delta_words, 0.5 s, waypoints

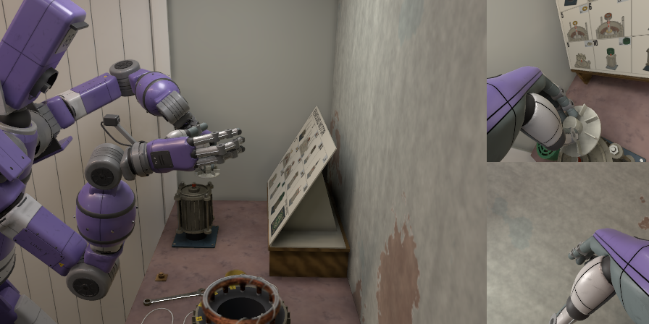R -49 259 861, 79 -17 59, 59 -10 -81, 96, tips 15 -12 123, 21 106 124, 4 106 125, -13 107 122. L -111 499 1315, 1 100 0, -64 1 -77, 14, tips 14 -33 124, 24 -61 126, 6 -62 124, -10 -43 55. Base. Camera 747, 0 35 94, 100 0 0

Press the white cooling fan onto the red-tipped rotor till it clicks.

R up 1 tipaway 0t500500500 L left 43 down 16 away 2 cw 5 tipleft 1 close 14t507474489i497517493m499510495r500500500 B500500500
